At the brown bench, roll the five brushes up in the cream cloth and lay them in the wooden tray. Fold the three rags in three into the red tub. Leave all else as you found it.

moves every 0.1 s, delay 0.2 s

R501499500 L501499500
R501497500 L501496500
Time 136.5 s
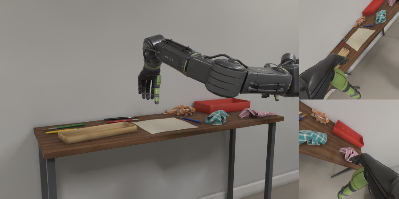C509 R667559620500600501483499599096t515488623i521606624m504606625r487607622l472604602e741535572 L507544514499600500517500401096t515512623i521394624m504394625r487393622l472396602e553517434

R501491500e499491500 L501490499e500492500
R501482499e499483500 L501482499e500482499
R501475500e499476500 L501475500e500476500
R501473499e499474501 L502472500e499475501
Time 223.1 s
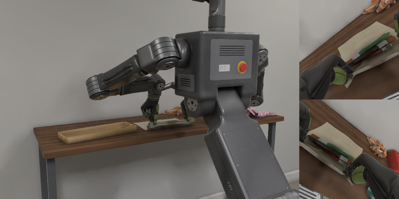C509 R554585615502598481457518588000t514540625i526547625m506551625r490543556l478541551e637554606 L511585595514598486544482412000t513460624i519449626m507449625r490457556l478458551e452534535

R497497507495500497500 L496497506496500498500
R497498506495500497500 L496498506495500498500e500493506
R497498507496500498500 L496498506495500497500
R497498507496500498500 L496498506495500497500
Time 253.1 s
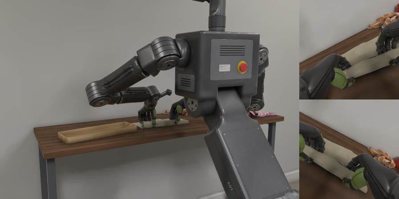C509 R538590624474597496455492589027t516524624i521566626m504566623r488564622l473564609e638560600 L509592609519597517544507411026t514472624i521428625m503433627r487433622l472433609e453540529

hold
hold
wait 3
Li500502500r500503499l500501500
hold
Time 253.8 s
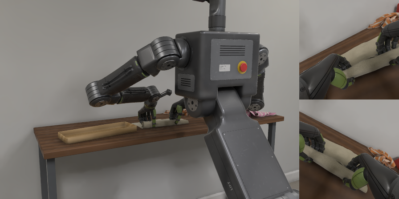C509 R538591624475597496455492589027t516524624i521566625m504566624r488564622l473564609e638560600 L509592609519597517544507411026t515472624i521428625m503433627r487433622l472433609e453540529

hold
Lt501487497
Lm501509498
hold
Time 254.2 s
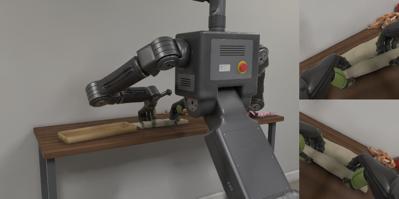C509 R538591624474597496455492589027t515524624i521566625m504566624r488564622l473564609e638560600 L509592609519597517544507411026t514472624i521428625m503433627r487433622l472434609e453540529

Lr500504499
hold
Lm500509497l500501500
hold
hold
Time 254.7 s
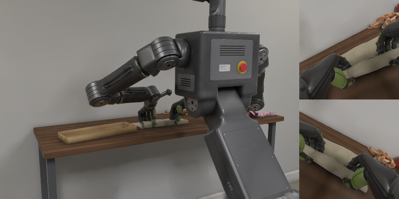C509 R538591624474597496455492589027t515524624i521566625m504566624r488564622l473564609e638560600 L509592609519597517544507411025t514472624i521428625m504434627r487433622l472434609e452540529

hold
hold
hold
hold
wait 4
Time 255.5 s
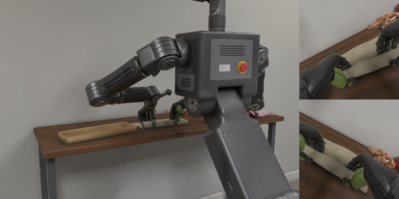C509 R538591624474597496455492589027t515524624i521566625m504566624r488564622l473564609e638560600 L509592609519597517544507411025t514472624i521428625m503434627r487434622l472435609e452540529

R500499500500500500500
hold
Rt500510498m500499500l500499500 Li500502499
Rm500499500 Lt501488497
hold
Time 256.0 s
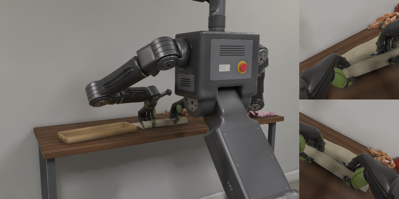C509 R538590624474597496455491589022t516528623i521564625m504567625r488564622l473564609e638560600 L509592609519597517544507411022t515470624i521429625m504436626r487435622l472435609e452540529

R500499499500500500500i500493499
Rm500499500l500499500
Rt500509498
Rt500510498i500492498m500498500l500499500
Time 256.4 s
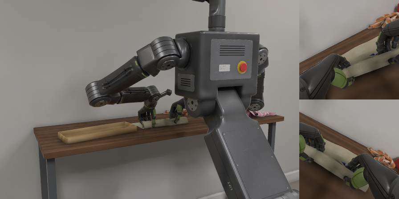C509 R538590624474597496455491589022t516529624i521564626m504567625r488564622l473563609e638560600 L509592609519597517544507411022t515470624i521429625m504436626r487435622l472435609e453540529

R500499499l500499500
hold
Rt500511498i499491498l500499500
Rl500499500
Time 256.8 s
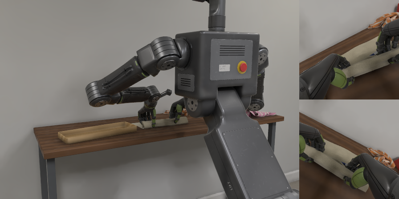C509 R538590624474597496455491589021t516529624i521564626m504566625r488564622l473562609e638560600 L509592609519597517544507411022t515470624i521429624m504436626r487435622l472435609e453540529

Rm500498499
R501503499t500507498i500495498m500501500r500502500l499502501
R502507500499500499500t500494500i500507500m500510501r499511501l499512502
R502509500498501498500t500481500i500518500m500517501r500515501l499523501
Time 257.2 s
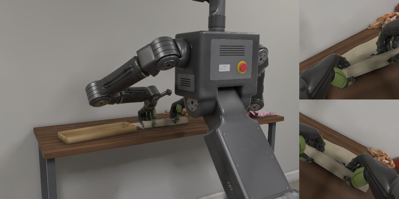C509 R538590624474596497455491589020t515529624i521564626m504566625r488565622l473562609e638560600 L509592609519597517544507411022t515470624i521429624m504436626r487435622l472435609e452540529

R501507501t499477500i500519500m500517500r500519500l500524499
Rt500481500i500519499m500513500r500514499
R500501501499500500500t499488500i500510499m500509500r500511499l501507498 Lt501489497
R500501500499500499500t499491500i500506499m500503500
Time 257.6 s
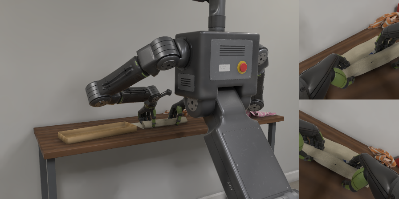C509 R538592625476597495456493589058t516511624i521583626m504584625r488584622l472588610e637560600 L509592609519597517545507411021t516469624i521428624m504436626r487436621l472435609e453540529

R500501500499500499500r500501500
R499501501t499495499i500502500
hold
R500501501
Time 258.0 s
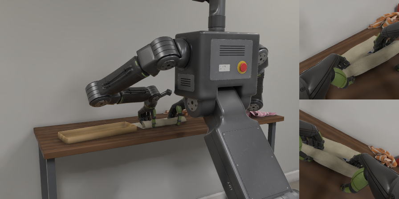C509 R538592625476597493456495590069t515504624i521588625m504587625r488588622l473590609e636560600 L509592609519597517545507411021t516469624i521428625m504436626r487436621l472435609e453540529

R500501502499500500500t499501500
R499501502t500502500
Rt500503501i500501500m499501500
Rt500503500
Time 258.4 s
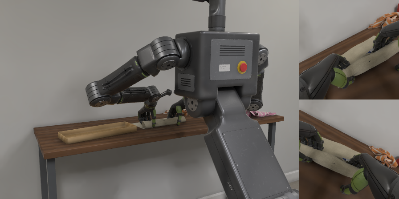C509 R538592626476597493456496590069t515503624i521588625m504586625r488587621l473590609e636560601 L509592609519597517545507411021t517469624i521428625m504436626r487437621l472435609e453540529

R500501500m499502500
Rt500502500i500501500r499501500
hold
Rt500503500i500499500m500500501r499499500l500499500
R500498500t500505500i500498500m500499500r500495500l500494500
R501492500t501509500i500496500m500498500
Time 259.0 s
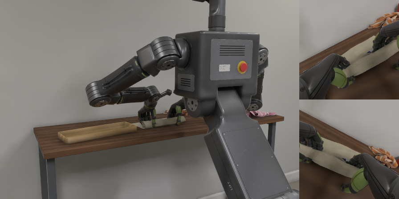C509 R537592626476597493456496590066t515506624i521588625m504587625r487587621l473590609e636560601 L509592609519597517545507411021t517469624i521428625m504436626r487437621l472435609e453540529

R502484500500500499500t501513500i500494500m500496500r500495500l500495500
R503476500500499499500t500499500i500499500m500498500r500501500l500501500
R507476503500498499500l500503500
R513479507501497498500
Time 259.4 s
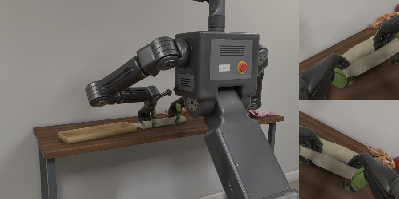C509 R538586626477597493455496589052t516517624i521582625m504584625r487582621l473584609e635558603 L509592609519597517545507411021t516469624i521428625m504437626r487437621l472435609e453540529

R519483510501496496500
R522485513501495495500
R524487514501495495500
R524487514501495495500
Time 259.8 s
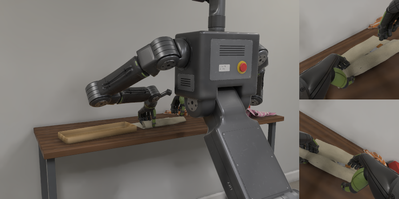C509 R546579631483598493450498587059t515510624i521584625m504584625r487584621l473587609e641552607 L509592609519597517545507411021t516468624i521428625m504437626r487437621l472435609e453540529

R524487513501495495500e520479507
R523488513501495496500
R519490511501495497500
R514492508501497497500
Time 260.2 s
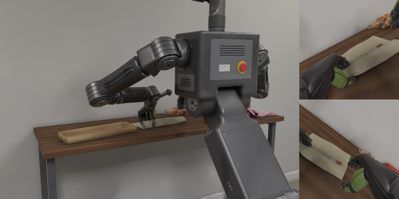C509 R556574637490599493443500582059t515510624i521584625m504584625r487584621l473587609e649543609 L509592609519597517545507411021t516468624i521428625m504437626r487437621l472435609e453540529

R508494505501498498500
R503497502
hold
hold
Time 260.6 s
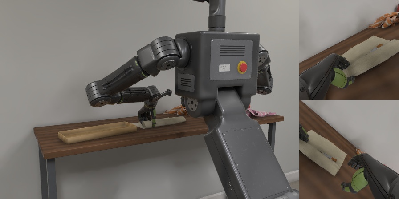C509 R560572640493600494440501580059t515510624i521584625m504584625r487584621l473587609e652540610 L509592609519597517545507411021t516468624i521428625m504437626r487437621l472435609e452540529

hold
hold
hold
R498501499t500506500i500495500m500495500r500495500l500494500
R495504500501501499500t500513500i500488500m500488500r500488500l500487500
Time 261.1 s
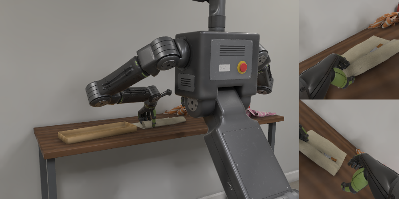C509 R560572640493600494440501580059t515510624i521584625m504584625r487584621l473587609e652540610 L509592609519597517545507411021t516468624i521428625m504437626r487437621l472435609e453540529

R491506500501501498500t500513500i500488500m500488500r500488500l500487500
R488507501502501498500t500502500i500496500m500496500r500495500l500496500
R487509502502501498500t500504500i500498500m501500500r500495500l500496500
R486510501502501498500t500502500i500496500m500496500r500497500
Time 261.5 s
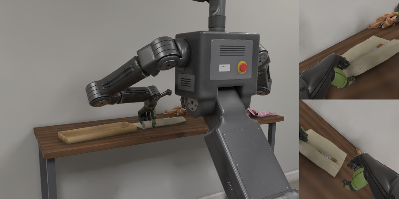C509 R558574640495600495441501581037t515521624i521573625m504573625r487573621l473574609e648543610 L509592609519597517545507411021t516468624i521428625m504437626r487437621l472435609e453540529

R486510501502501498500m500495500
R487510502503501498500t500501500i500499500m500499500
R488511502502501498500t500506499i500497499m500499499
R490511501502501498500t500501500i500499500m500499500
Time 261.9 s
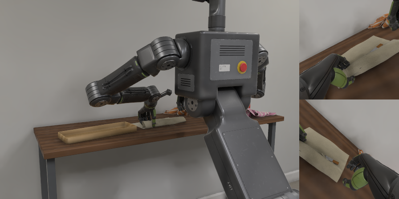C509 R552579641498600498443501582032t515523624i521569625m504570625r487570621l473572609e641547611 L509592609519597517545507411021t516468624i521428625m504437626r487437621l472435609e453540529

R494513500t500504500i500496500m500497500
R497516499t501507499i500495500m500497500
R499516499t500499500i500501500m500500501
R499514500m500501500
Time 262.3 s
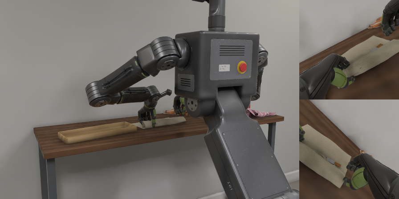C509 R548585642500600500444500583027t515526624i521567625m504569625r487570621l473572609e637550610 L509592609519597517545507411021t516468624i521428625m504437626r487437621l472435609e453540529

R500511500
R500507499
R500503499
hold
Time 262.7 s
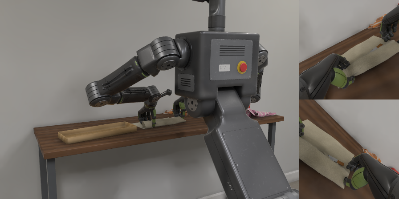C509 R548591642500600500443500582029t515525624i521569625m504569625r487570621l473572609e637551609 L509592609519597517545507411021t516468624i521428625m504437626r487437621l472435609e453540529

hold
Rt500504500i500496500m500495500r500495500l500495500
hold
Ri500495500r500495500l500495500
Rt500503500i500495500m500495500r500495500l500496500
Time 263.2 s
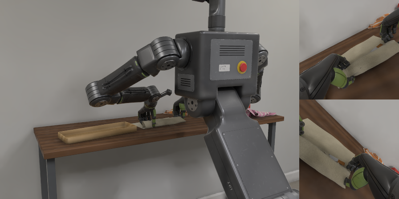C509 R548591642500600500444500583026t515526624i521567625m504567625r487568621l473569609e637552609 L509592609519597517545507411021t516468624i521428625m504437626r487437621l472435609e453540529

Rt500503500i500495500m500495500r500495500l500496500
Ri500495500m500495500r500495500l500496500
Rt500503500i500495500m500495500r500495500l500496500
Rt500503500i500495500m500495500r500495500l500496500
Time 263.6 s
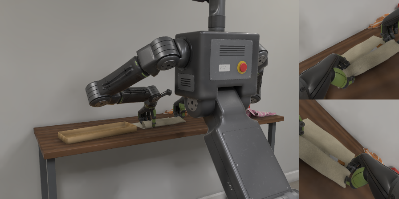C509 R548591642500600500444500583016t515530624i521561625m504561625r487561621l473564609e637552609 L509592609519597517545507411021t516468624i521428625m504437626r487437621l472435609e453540529

Rt500503500i500495500m500495500r500495500l500496500
Rt500503500i500495500m500495500r500495500l500496500
Rt500504500i500494500m500495500r500495500l500496500
Ri500494499m500495500r500495500l500496500
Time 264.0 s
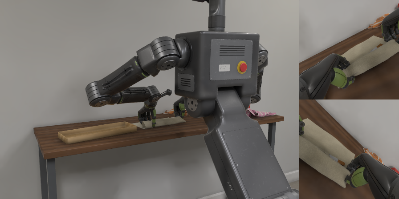C509 R548591642500600500444500583007t515533624i521555626m504555625r487555622l473559609e637552609 L509592609519597517545507411021t516468624i521428625m504437626r487437621l472435609e453540529

Rt500504500i500493498m500495500r500495500l500496500
Rt500504501m500495500r500495500l500496500
Rt500505500l500495500
Rt500506500l500496500
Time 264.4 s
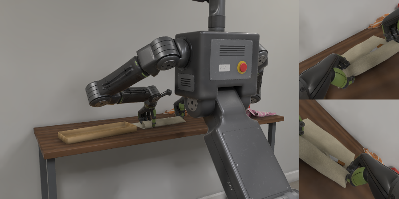C509 R548591642500600500444500583000t515537624i521550625m504549626r487549622l473554609e637552609 L509592609519597517545507411021t516468624i521428625m504437626r487437621l472435609e453540529

Rt500508499l500497500
Rt500508499
Rt500507498i500498499m500499499
Rt501515494i499493497m500497498
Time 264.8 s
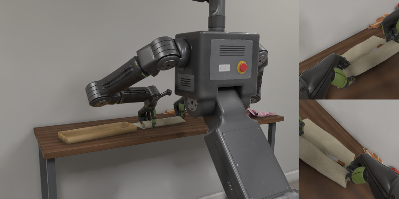C509 R548591642500600500444500583000t515539626i521551626m504547626r487547622l473549609e637552609 L509592609519597517545507411021t516468624i521428625m504437626r487437621l472435609e453540529

Rt502522491i499488496m501494497
Rt503524490i498486495m501494497
Rt503523490
hold
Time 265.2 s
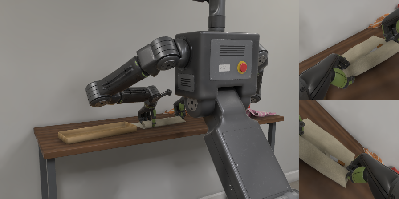C509 R548591642500600500444500583000t515542625i522552626m504546625r487547622l473549609e637552609 L509592609519597517545507411021t516468624i521428625m504437626r487437621l472435609e453540529

hold
hold
R500497500
R500493500
R499490500
